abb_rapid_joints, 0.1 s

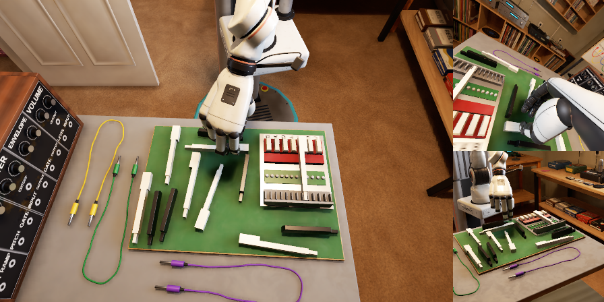R joints 18 -3 126 -34 29 32, 544 -182 946, -2 1 -100, 81 -59 -2, 20, tips 21 46 176, 34 87 179, 9 87 178, -14 57 94, -30 55 84. Torso joints 455. Camera 894 -259 1545, -47 7 -88, 20 98 -3
MoveAbsJ [18.2,-2.6,125.6,-33.8,29.0,31.5], vmax, fine, tool0;
g_MoveTo 19.7;
Set_thumb [21.2,45.9,176.2];
Set_index [34.2,87.1,178.6];
Set_middle [8.8,86.8,177.7];
Set_ring [-13.7,57.3,94.1];
Set_little [-30.3,55.3,84.4];
Set_torso [455.0];

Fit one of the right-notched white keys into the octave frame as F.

MoveAbsJ [23.7,-3.6,126.9,-17.1,23.5,9.1], vmax, fine, tool0;
g_MoveTo 19.8;
Set_thumb [21.5,46.9,176.2];
Set_index [34.2,86.9,178.5];
Set_middle [9.0,87.0,178.2];
Set_ring [-13.8,57.4,93.4];
Set_little [-29.8,55.7,84.3];
